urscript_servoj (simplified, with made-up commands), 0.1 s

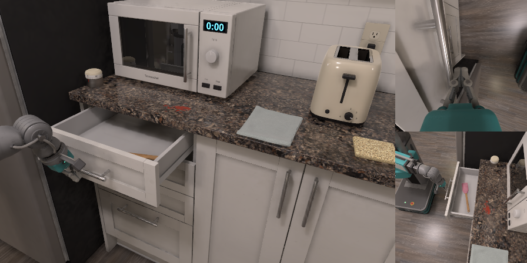R joints -76 21 17 0 -67 77, 194 577 788, 10 38 -92, 0 -92 -39, 0. Torso joints 467. Camera 785 131 1318, -37 79 -49, 89 45 3
servoj([-1.3280, 0.021, 0.017, -0.0067, -1.1640, 1.3513])
rq_move(255)
set_torso([0.467])

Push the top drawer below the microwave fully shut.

servoj([-1.3396, 0.036, 0.032, -0.0041, -1.1537, 1.3635])
rq_move(254)
